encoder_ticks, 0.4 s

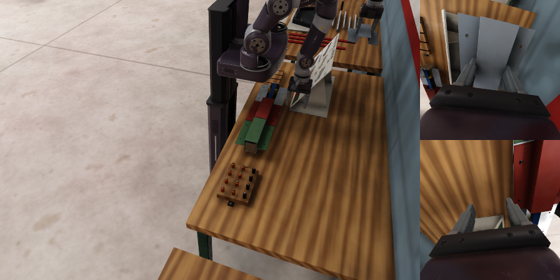R joints -14 26 33 134 0 -12 -77, 258 -141 1023, 0 0 -100, -100 0 0, 68. L joints 17 30 10 86 -1 55 -106, 488 324 1204, -1 0 -100, 100 2 -1, 57. Torso joints 899. Base. Camera 316 -1334 1855, -28 68 -68, 93 36 -2
1894,2342,2419,3568,2047,1907,1176,68,2244,2390,2161,3025,2042,2669,845,57,899,0,0,2048

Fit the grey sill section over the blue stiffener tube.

1893,2336,2425,3579,2047,1892,1176,68,2245,2372,2165,3043,2042,2662,844,47,899,-20,-6,2048
